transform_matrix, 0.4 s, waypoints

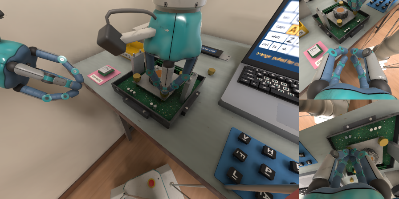R 291 -119 910, 0 0 -100, 83 -55 0, 2, tips 0 -8 124, 6 0 124, 0 8 124, -6 0 124. L 367 58 906, -23 -79 -57, -80 -19 58, 14, tips 0 14 123, 13 0 123, 0 -14 123, -14 0 123. Base. Head -21 50. Camera 148 -28 1065, 60 -23 -77, -36 -93 0
right matrix: 0.551 0.835 -0.004 0.291 0.835 -0.551 0.002 -0.119 -0.001 -0.004 -1.000 0.910; gripper: 0.002; thumb: 0.000 -0.008 0.124; index: 0.006 0.000 0.124; middle: 0.000 0.008 0.124; ring: -0.006 0.000 0.124
left matrix: 0.563 -0.795 -0.226 0.367 -0.587 -0.192 -0.786 0.058 0.582 0.575 -0.575 0.906; gripper: 0.014; thumb: 0.000 0.014 0.123; index: 0.013 0.000 0.123; middle: 0.000 -0.014 0.123; ring: -0.014 0.000 0.123
base: 0.000 0.000 0.000
head: -0.372 0.873

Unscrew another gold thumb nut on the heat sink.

right matrix: -0.043 0.999 -0.002 0.291 0.999 0.043 0.001 -0.119 0.001 -0.002 -1.000 0.903; gripper: 0.000; thumb: 0.000 -0.004 0.121; index: -0.001 0.000 0.120; middle: 0.000 0.001 0.120; ring: 0.001 0.000 0.119
left matrix: 0.564 -0.794 -0.226 0.368 -0.586 -0.192 -0.787 0.059 0.582 0.576 -0.574 0.906; index: 0.014 0.000 0.123
base: 0.000 0.000 -0.001
head: -0.370 0.869
